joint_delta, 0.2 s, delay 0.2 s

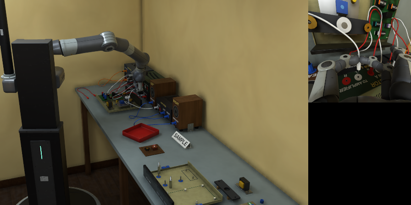R joints 78 80 47 62 -46 56 -83, 558 -528 916, 37 16 -91, 84 36 41, 0, tips 0 -13 158, 30 95 176, 0 8 160, -30 96 176. Torso joints 921. Base. Camera -2178 -606 1860, 93 -2 -36, -2 -100 0

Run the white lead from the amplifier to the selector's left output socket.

R497503500489500506496500t500505497i500500500m500492496r500499500 B500500500
